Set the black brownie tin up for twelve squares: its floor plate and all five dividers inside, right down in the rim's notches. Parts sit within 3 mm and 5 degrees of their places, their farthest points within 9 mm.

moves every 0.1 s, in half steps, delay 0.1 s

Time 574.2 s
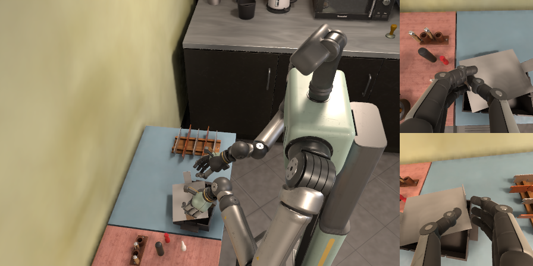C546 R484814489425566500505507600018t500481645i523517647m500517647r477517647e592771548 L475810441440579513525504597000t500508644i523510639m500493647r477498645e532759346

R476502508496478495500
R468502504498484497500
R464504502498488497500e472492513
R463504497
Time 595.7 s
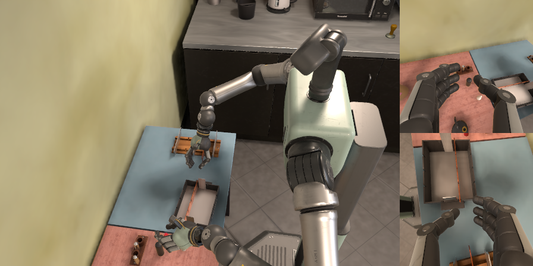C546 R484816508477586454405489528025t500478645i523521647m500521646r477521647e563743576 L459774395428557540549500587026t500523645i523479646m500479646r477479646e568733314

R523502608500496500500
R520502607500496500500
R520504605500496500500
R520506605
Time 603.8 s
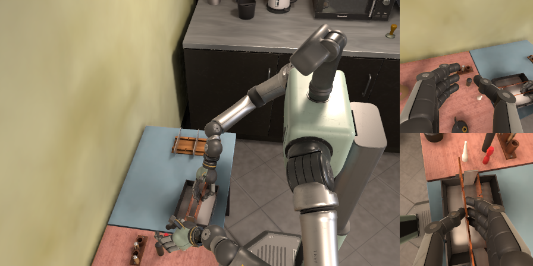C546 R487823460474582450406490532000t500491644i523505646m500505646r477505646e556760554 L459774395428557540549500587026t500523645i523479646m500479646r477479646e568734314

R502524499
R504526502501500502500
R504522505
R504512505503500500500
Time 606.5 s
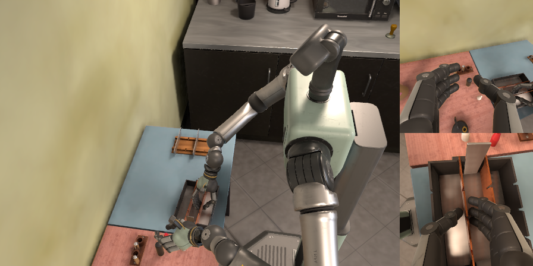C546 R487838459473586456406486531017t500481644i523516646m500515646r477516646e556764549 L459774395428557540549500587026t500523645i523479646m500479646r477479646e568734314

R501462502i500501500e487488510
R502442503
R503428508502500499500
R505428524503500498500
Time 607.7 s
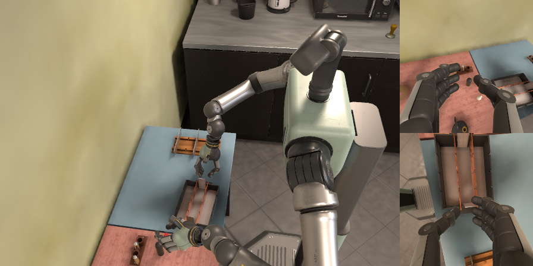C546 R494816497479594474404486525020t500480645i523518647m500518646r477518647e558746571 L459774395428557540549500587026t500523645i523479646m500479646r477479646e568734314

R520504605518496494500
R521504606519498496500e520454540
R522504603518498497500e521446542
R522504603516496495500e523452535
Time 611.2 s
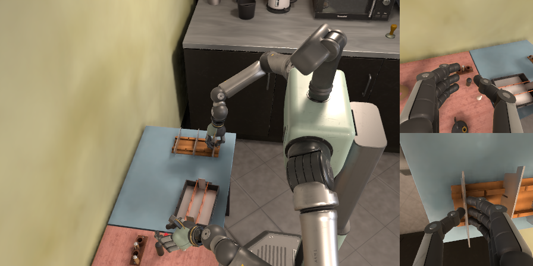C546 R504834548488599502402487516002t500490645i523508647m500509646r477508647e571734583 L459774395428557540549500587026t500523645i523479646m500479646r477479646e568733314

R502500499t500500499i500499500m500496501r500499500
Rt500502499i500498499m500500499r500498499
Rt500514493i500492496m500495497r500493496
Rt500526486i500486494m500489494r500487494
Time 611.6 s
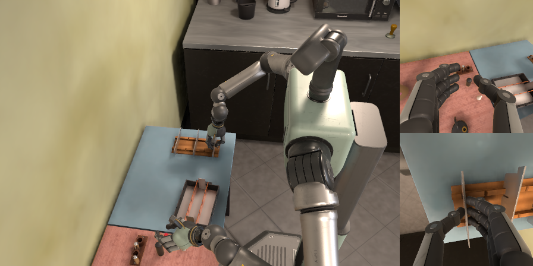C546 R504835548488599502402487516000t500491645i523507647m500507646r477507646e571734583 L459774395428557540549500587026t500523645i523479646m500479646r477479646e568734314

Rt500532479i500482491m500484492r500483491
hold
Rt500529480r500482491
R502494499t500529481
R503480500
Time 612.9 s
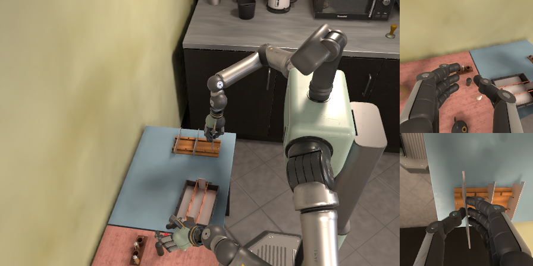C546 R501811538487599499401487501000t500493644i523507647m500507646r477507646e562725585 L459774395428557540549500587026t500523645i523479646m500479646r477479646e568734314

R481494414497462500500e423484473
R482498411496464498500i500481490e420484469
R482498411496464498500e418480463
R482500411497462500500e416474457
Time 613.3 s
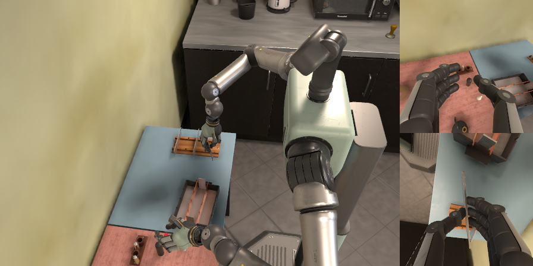C546 R496810516490599493405489470000t500493644i523507647m500507646r477507646e545721579 L459774395428557540549500587026t500523645i523479646m500479646r477479646e568734314

R481500414499462498500e424488452
R482498411499462498500e427494445
R483498413497462500500e432492441
R481498414497462500500e438494439
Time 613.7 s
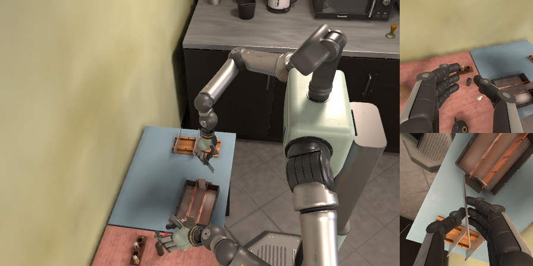C546 R492810499493599490416489447000t500493644i523507647m500507646r477507646e529719567 L459774395428557540549500587026t500523645i523479646m500479646r477479646e568734314

R481500414497462500500e444504434
R480500413497462500500e446504430
R483498413497462500500
R482498411497462500500
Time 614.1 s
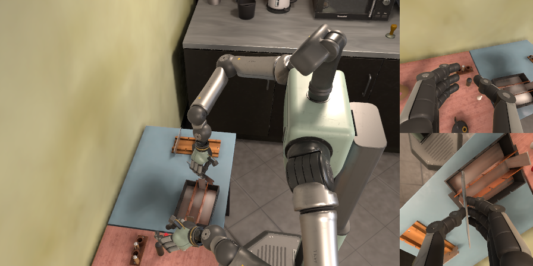C546 R488810480497599487434488426000t500493644i523507647m500507646r477507646e517719552 L459774395428557540549500587026t500523645i523479646m500479646r477479646e568734314

R481500414497464500500
R481500414497464500500
R483504420497464500500
R485514429497468500500
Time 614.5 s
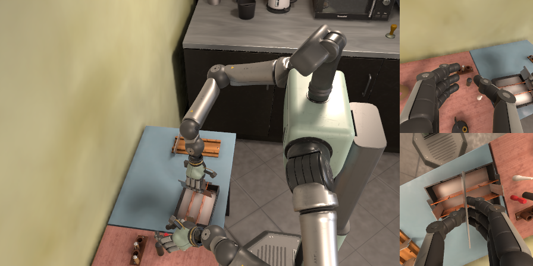C546 R484811461502599485457488410000t500493644i523507647m500507646r477507646e509720534 L459774395428557540549500587026t500523645i523479646m500479646r477479646e568734314

R487524442498474501500
R494532462498484501500e491510447
R497534480498492501500e498512467
R500526493498496501500e499512478
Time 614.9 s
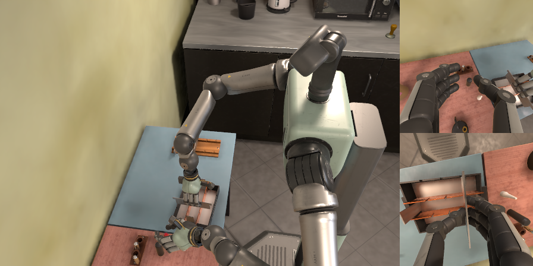C546 R481817449505599485473487405000t500493644i523507647m500507646r477507646e507722523 L459774395429557540549500587026t500523645i523479646m500479646r477479646e568733314

R503518500
hold
hold
R501498502
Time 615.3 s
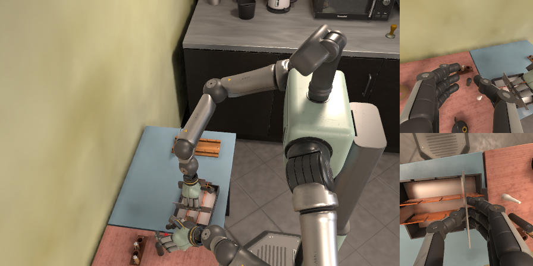C546 R481820449505599485474486404000t500493644i523507647m500507646r477507646e507723522 L459774395428557540549500587026t500523645i523479646m500479646r477479646e568734314

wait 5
Rt500528482m500484492
R504498502
R506506505
R510514510498500501500
R507522510
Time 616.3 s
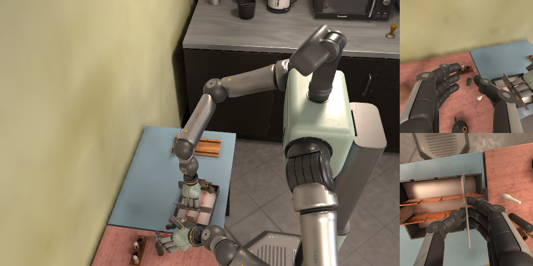C546 R482822449505599484474486404000t500493644i523507647m500507646r477507646e508724523 L459774395429557540549500587026t500523645i523479646m500479646r477479646e568734314

R504526505498500501500
R501522502500500503500
R498512501501500504500
R501510502502500509500
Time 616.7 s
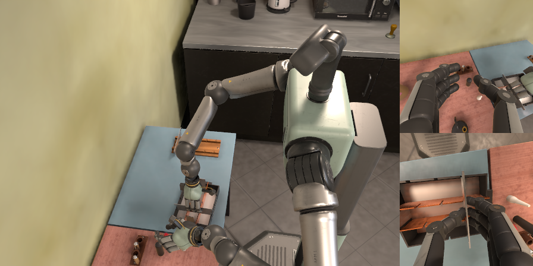C546 R481827450503599484474485405000t500493644i523507647m500507646r477507646e509727523 L459774395428557540549500587026t500523645i523479646m500479646r477479646e568734314

R507516502503500510500
R508520501502500509500
R506522501500500507500
R504520502
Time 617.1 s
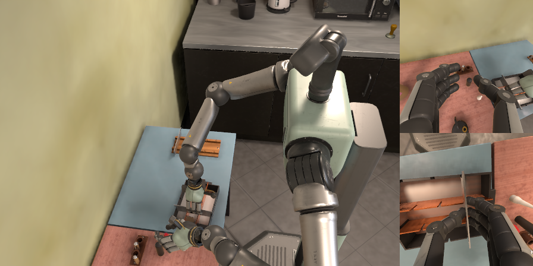C546 R482831450497599485475485404000t500493644i523507647m500507646r477507646e510729523 L459774395428557540549500587026t500523645i523479646m500479646r477479646e568734314

R504518502
R503512500
R501508502
hold
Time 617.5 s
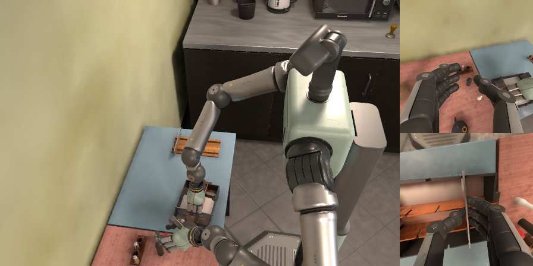C546 R482835450496599485475485404000t500493644i523507647m500507646r477507646e510731523 L459774395428557540549500587026t500523645i523479646m500479646r477479646e568734314

R504500502
hold
hold
hold
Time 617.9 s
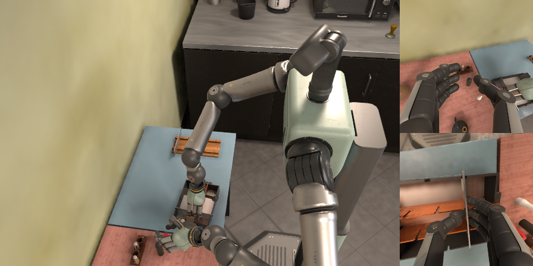C546 R482835450496599485475485404000t500493644i523507647m500507646r477507646e511731523 L459774395429557540549500587026t500523645i523479646m500479646r477479646e568734314

hold
R502498503
R504498505
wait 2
R504500505t500516492i500489495m500491496r500490496
Rt500502500i500499500m500499500r500499500
Rt500499500i500501500m500501500r500501500
hold
R502502503t500499499i500500499m500500499r500500499
Ri500500499m500500499r500500499
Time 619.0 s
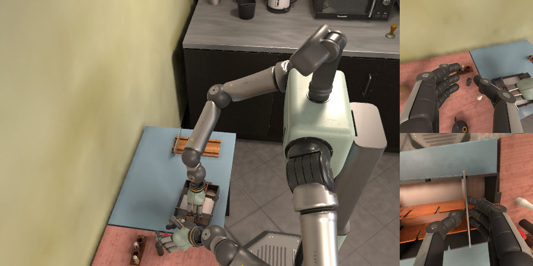C546 R482835450496599485475485404001t500491645i523509647m500509646r477509647e511731523 L459774395428557540549500587026t500523645i523479646m500479646r477479646e568734314

Rt500495499i500503499m500504499r500504499
Rt500490500i500509499m500509500r500509499
R504496505t500490501i500511500m500511501r500510500
R502492506i500507500m500506501r500506500
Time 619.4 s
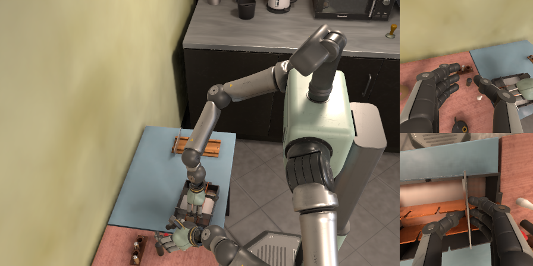C546 R483835451496599485475485404018t500482644i523518646m500518646r477518646e511731523 L459774395428557540549500587026t500523645i523479646m500479646r477479646e568734314

R501478504r500502501
R502462503i500499500
R502444506500502500500i500499500e490468513
R502434516500506500500e489462523
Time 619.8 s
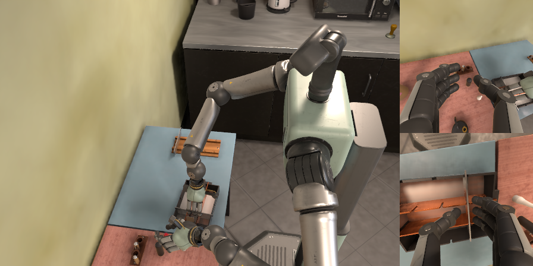C546 R482826452496599485474485405021t500480645i523518646m500519646r477519647e510727526 L459774395429557540549500587026t500523645i523479646m500479646r477479646e568733314

R502438536500514500500
R502450556502522499500
R499468573502530499500
R499484583499534498500
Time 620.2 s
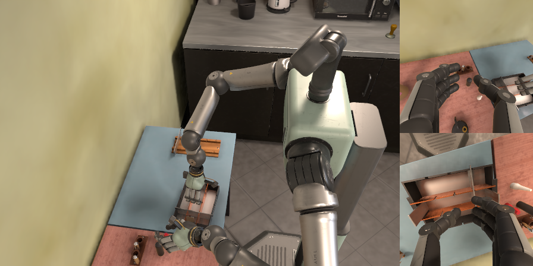C546 R482817463494599487460486410021t500480645i523518646m500519646r477518647e511722537 L459774395428557540549500587026t500523645i523479646m500479646r477479646e568734314

R501494589499538498500
R501500592500538500500
R501502592500538500500e534492562
R501502592500538500500
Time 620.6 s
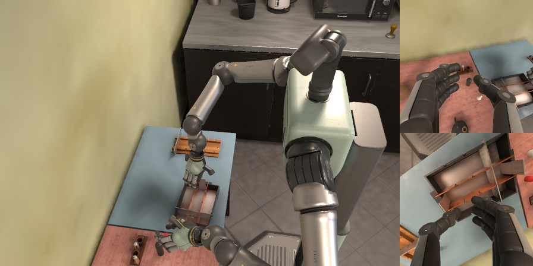C546 R481817482491599489436485425021t500480645i523518646m500519646r477518647e519721553 L459774395429557540549500587026t500523645i523479646m500479646r477479646e568733314

R499500590500538500500
R499500590500536500500
R501502592502538499500
R501502592502538499500
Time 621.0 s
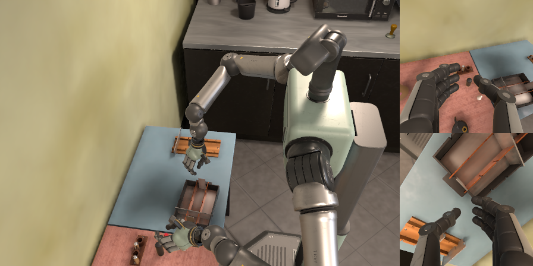C546 R481817502489599492417486446021t500480645i523518646m500519646r477518647e528720565 L459774395429557540549500587026t500523645i523479646m500479646r477479646e568733314

R499500593500538500500
R499500590500536500500e540488540
R499500593500538500500e536486535
R498500588500538500500e534490529
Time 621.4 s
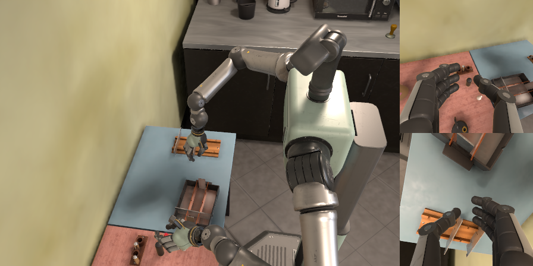C546 R480818522487599496405486472021t500480645i523518646m500519646r477518647e537718574 L459774395428557540549500587026t500523645i523479646m500479646r477479646e568734314

R499502590500538500500e535492527
R500504587500536500500
R500508584500534500500
R500512577500532500500
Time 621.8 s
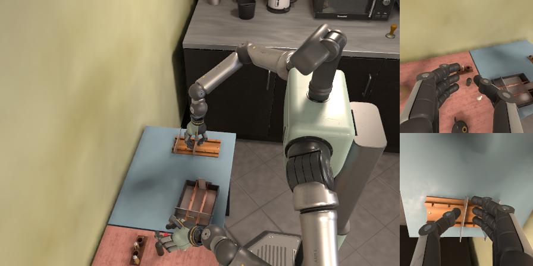C546 R479819541487599499401487499021t500480645i523518646m500519646r477518647e545717580 L459774395428557540549500587026t500523645i523479646m500479646r477479646e568733314

R499518563500526500500
R500522547502520499500
R501520529502512499500
R501514512501506502500
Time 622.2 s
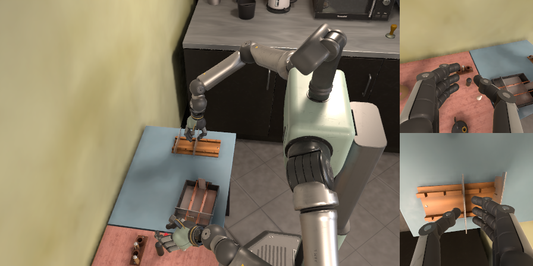C546 R479824552488599501402488515021t500480645i523518646m500519646r477518647e547718581 L459774395428557540549500587026t500523645i523479646m500479646r477479646e568733314

R502506503
hold
R503498500500500500500
hold
hold
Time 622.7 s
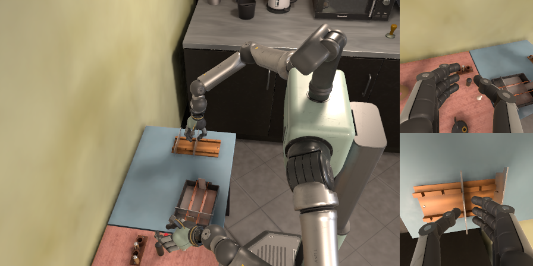C546 R479825553487599502402487516021t500480645i523518646m500519646r477518647e548718581 L459774395428557540549500587026t500523645i523479646m500479646r477479646e568733314

hold
hold
R502500499
R500500497
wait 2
R503498500
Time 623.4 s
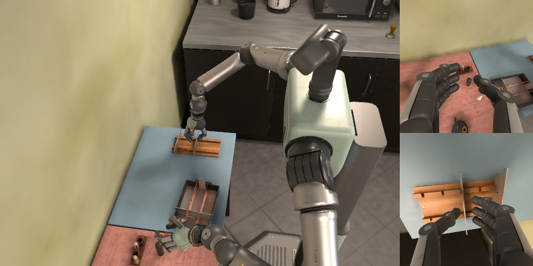C546 R479825552487599502402487516021t500480645i523518646m500519646r477518647e547719581 L459774395428557540549500587026t500523645i523479646m500479646r477479646e568733314

hold
Rt500502500i500499500m500499500r500498500
R503506500t500505500i500496500m500495500r500494500
R504516502499502498500
R503526500t500505500i500496500m500495500r500494500
R501530502t500505500i500496500m500495500r500494500
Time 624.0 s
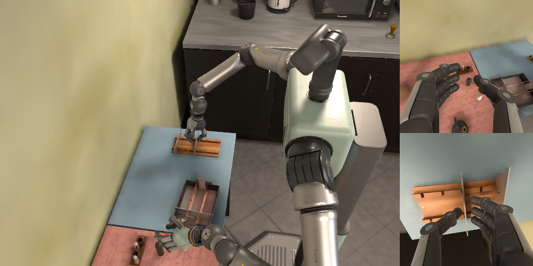C546 R479827553488599501402488517013t500484645i523515646m500515647r477514647e547720580 L459774395428557540549500587026t500523645i523479646m500479646r477479646e568733314

R503530500t500505500i500496500m500495500r500494500
R502524499t500505500i500496500m500495500r500494499e491510492
R502516499t500505500i500496500m500495500r500495499e490504493
R502508499t500505500i500496500m500495500r500499500
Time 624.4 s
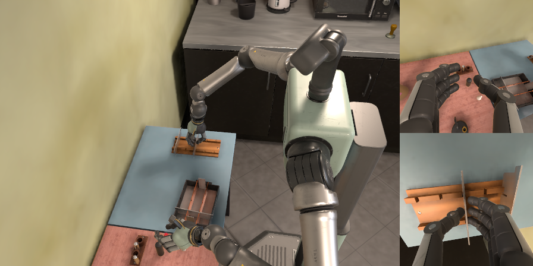C546 R479834553488599501402488517003t500489645i523511646m500510647r477507647e545722578 L459774395428557540549500587026t500523645i523479646m500479646r477479646e568734314

R503504500t500499500i500496500m500495500
Ri500495501m500499500
Rt500507497i500498499m500496498r500496498
Rt500521490i500493496m500491495r500489495
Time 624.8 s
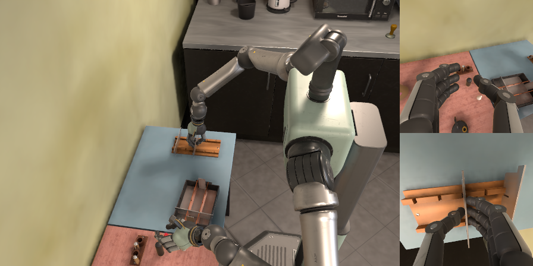C546 R479834553488599501402488517000t500489645i523507647m500507647r477507647e545723578 L459774395428557540549500587026t500523645i523479646m500479647r477479646e568734314

Rt500531482i500488493m500485493r500484493
Rt500532479i500485491m500483491r500482491
Rt500530480i500484492
Rm500482491
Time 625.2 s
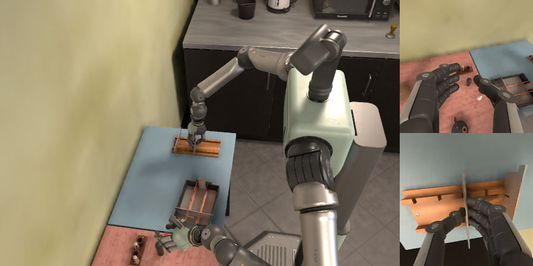C546 R479835553488599501402488517000t500493644i523507646m500507646r477507647e545723578 L459774395428557540549500587026t500523645i523479646m500479646r477479646e568734314

R502494499
R502480499
R502460499
R502438499500498500500
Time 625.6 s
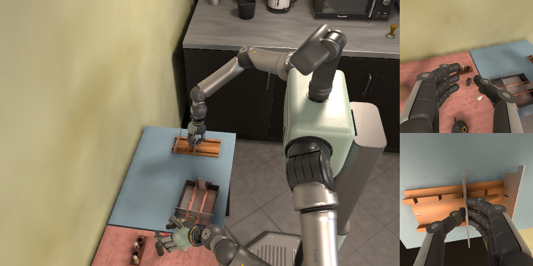C546 R479832553488599501402488517000t500493644i523507646m500507646r477507647e546721579 L459774395429557540549500587026t500523645i523479646m500479646r477479646e568733314

R502424493500496500500
R503420480500490500500
R505426466500484500500
R505446449499476498500e483476497
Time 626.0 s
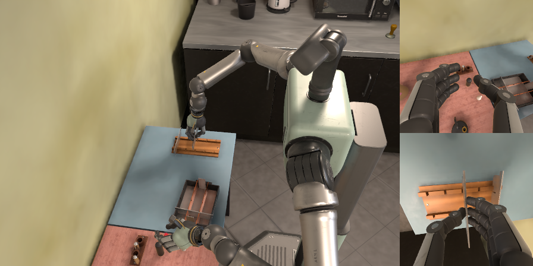C546 R479816550488599501401488511000t500493644i523507646m500507646r477507647e548714582 L459774395428557540549500587026t500523645i523479646m500479646r477479646e568734314

R506466434499470498500
R505482422499464498500
R506494421498462497500
R506498421498462497500
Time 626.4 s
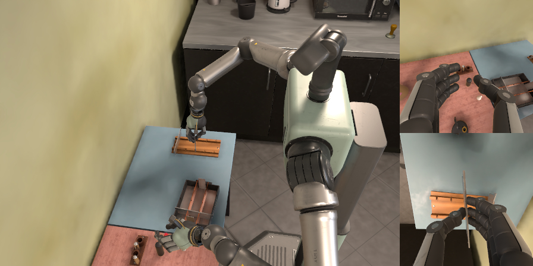C546 R480810535489599497401488488000t500493644i523507646m500507646r477507647e542713579 L459774395428557540549500587026t500523645i523479646m500479646r477479646e568734314

R508500420497462500500
R509500421497462500500
R509500421498462497500e458502467
R506498421498464497500
